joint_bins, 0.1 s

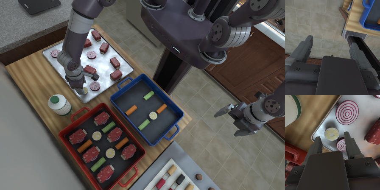R joints -5 64 16 65 -1 35 46, 547 -144 60, -1 -1 -100, -64 -77 1, 57. L joints 59 16 18 123 0 23 -58, 216 445 231, 0 0 -100, 1 -100 0, 94. Torso joints 862. Base. Camera 638 256 774, -38 -21 -90, -72 67 15

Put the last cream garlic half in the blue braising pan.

128 134 128 124 128 126 128 153 128 128 128 128 128 128 128 255 128 128 128 128
